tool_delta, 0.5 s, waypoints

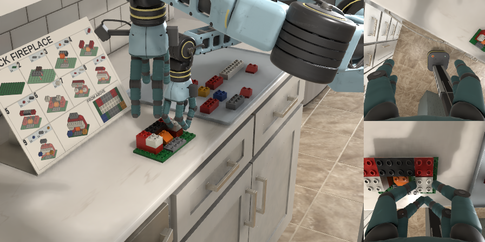R -14 762 1372, 1 100 0, 55 0 84, 25, tips 18 -21 130, 19 20 131, -19 5 130, -19 -5 131. L -60 452 924, 0 100 0, 8 0 100, 112, tips 19 66 131, 19 -66 131, -19 -66 131, -19 66 131. Base. Camera 1726, -1 48 88, 100 1 0

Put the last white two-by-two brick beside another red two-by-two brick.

R500500515500500500485t500524490i500462478m500465472r500535472 L501499500 B500501500
